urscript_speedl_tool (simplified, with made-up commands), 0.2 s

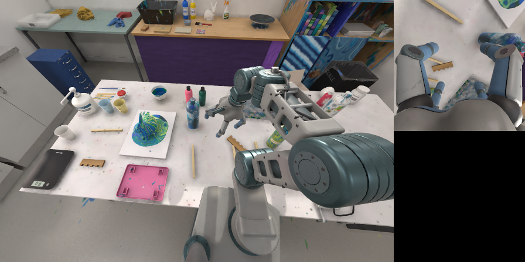R 115 508 398, -15 97 19, 28 -15 95, 122, tips 0 -71 158, 70 0 158, 0 70 157, -70 0 157. Base. Head 17 56. Camera 776, 0 83 56, 100 0 0

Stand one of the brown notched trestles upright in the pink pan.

speedl(in_tool([-0.143, 0.024, 0.126, -0.12, -0.07, -0.81]), a=5)
rq_move(24)
set_thumb([0.000, -0.025, 0.000])
set_index([0.025, 0.000, 0.000])
set_middle([0.000, 0.020, 0.000])
set_ring([-0.020, 0.000, 0.000])
set_base([0.000, 0.000, 0.00])
set_head([0.00, 0.00])
